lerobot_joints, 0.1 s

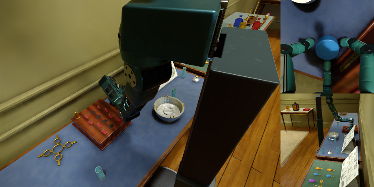R joints 30 22 77 -38 -86 -108, 429 -281 32, 0 1 -100, 23 97 1, 65, tips 0 -41 152, 36 21 152, -35 20 152. Torso joints 709. Base. Camera -72 323 788, 36 -66 -66, -89 -45 -4
{"j1.pos": 30.3, "j2.pos": 21.7, "j3.pos": 76.7, "j4.pos": -37.8, "j5.pos": -86.0, "j6.pos": -108.3, "grip.pos": 44, "thumb_x.pos": 0.0, "thumb_y.pos": -41.1, "thumb_z.pos": 152.1, "index_x.pos": 35.5, "index_y.pos": 20.5, "index_z.pos": 152.4, "middle_x.pos": -35.5, "middle_y.pos": 20.5, "middle_z.pos": 152.4, "t1.pos": 708.7, "forward.pos": 0.0, "left.pos": 0.0, "turn_left.pos": 0.0}

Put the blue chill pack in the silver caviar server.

{"j1.pos": 30.3, "j2.pos": 21.6, "j3.pos": 75.7, "j4.pos": -37.8, "j5.pos": -84.9, "j6.pos": -107.9, "grip.pos": 40, "thumb_x.pos": 0.0, "thumb_y.pos": -37.2, "thumb_z.pos": 152.1, "index_x.pos": 31.6, "index_y.pos": 18.5, "index_z.pos": 152.4, "middle_x.pos": -31.6, "middle_y.pos": 18.5, "middle_z.pos": 152.4, "t1.pos": 708.7, "forward.pos": 0.0, "left.pos": 0.0, "turn_left.pos": 0.0}
